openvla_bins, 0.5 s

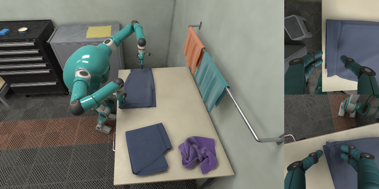R -157 76 1244, 0 65 76, 9 -76 64, 45, tips 0 -32 145, 12 30 146, -12 30 146. L -5 -275 1526, -1 73 68, 8 68 -73, 45, tips 0 32 146, 12 -31 147, -12 -31 147. Base. Camera 1802, 0 -67 -74

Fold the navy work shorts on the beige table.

136 75 139 122 124 119 94 128 128 128 128 127 128 128 128 128 180 125 132 113 127 131 92 128 128 128 128 128 128 128 128 128 128 128 128
